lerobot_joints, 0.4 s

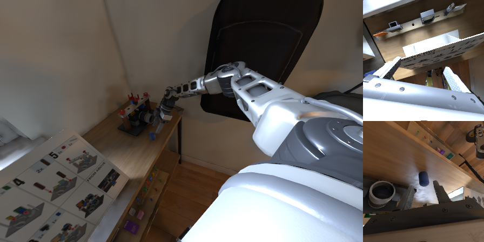R joints 87 43 -118 63 -44 49 104, 556 -255 73, 13 48 -87, -96 27 0, 49. L joints 137 64 -118 116 -73 89 48, 392 282 337, 15 0 -99, 0 -100 0, 110. Torso joints 416. Base. Head -40 41. Camera 104 -54 537, 58 -48 -66, -64 -76 0
{"right_j1.pos": 86.7, "right_j2.pos": 43.0, "right_j3.pos": -118.4, "right_j4.pos": 63.2, "right_j5.pos": -44.2, "right_j6.pos": 49.5, "right_j7.pos": 103.8, "right_grip.pos": 45, "left_j1.pos": 136.7, "left_j2.pos": 64.3, "left_j3.pos": -117.9, "left_j4.pos": 116.1, "left_j5.pos": -72.7, "left_j6.pos": 89.5, "left_j7.pos": 47.7, "left_grip.pos": 100, "t1.pos": 416.0, "forward.pos": 0.0, "left.pos": 0.0, "turn_left.pos": 0.0, "pan.pos": -40.1, "tilt.pos": 41.2}

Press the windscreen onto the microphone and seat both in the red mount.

{"right_j1.pos": 86.1, "right_j2.pos": 42.6, "right_j3.pos": -118.2, "right_j4.pos": 62.6, "right_j5.pos": -44.0, "right_j6.pos": 49.2, "right_j7.pos": 103.5, "right_grip.pos": 45, "left_j1.pos": 136.7, "left_j2.pos": 64.3, "left_j3.pos": -117.9, "left_j4.pos": 116.1, "left_j5.pos": -72.7, "left_j6.pos": 89.5, "left_j7.pos": 47.7, "left_grip.pos": 100, "t1.pos": 415.9, "forward.pos": 0.0, "left.pos": 0.0, "turn_left.pos": 0.0, "pan.pos": -40.1, "tilt.pos": 41.2}
